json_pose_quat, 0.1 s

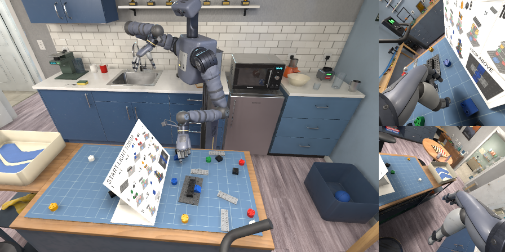R 373 10 447, 0 0 -100, 100 0 0, 96, tips 15 -12 123, 21 106 124, 4 106 125, -13 107 122, -28 104 102. L 333 457 75, 0 1 -100, -39 -92 -1, 29, tips 15 -16 124, 15 -78 125, 6 -43 74, -10 -40 66, -21 -39 59. Base. Camera 599 1169 819, -33 -75 -57, -91 41 -1
{"right": {"position": [0.373, 0.010, 0.447], "rotation": [0.000, -0.707, -0.707, 0.000], "gripper": 0.096, "thumb": [0.015, -0.012, 0.123], "index": [0.021, 0.106, 0.124], "middle": [0.004, 0.106, 0.125], "ring": [-0.013, 0.107, 0.122], "little": [-0.028, 0.104, 0.102]}, "left": {"position": [0.333, 0.457, 0.075], "rotation": [0.005, -0.979, 0.202, 0.000], "gripper": 0.029, "thumb": [0.015, -0.016, 0.124], "index": [0.015, -0.078, 0.125], "middle": [0.006, -0.043, 0.074], "ring": [-0.010, -0.040, 0.066], "little": [-0.021, -0.039, 0.059]}, "base": [0.000, 0.000, 0.000]}

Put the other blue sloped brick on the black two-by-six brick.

{"right": {"position": [0.373, 0.011, 0.447]}, "left": {"position": [0.335, 0.411, 0.072], "rotation": [0.003, -0.984, 0.177, 0.000], "little": [-0.022, -0.039, 0.058]}}
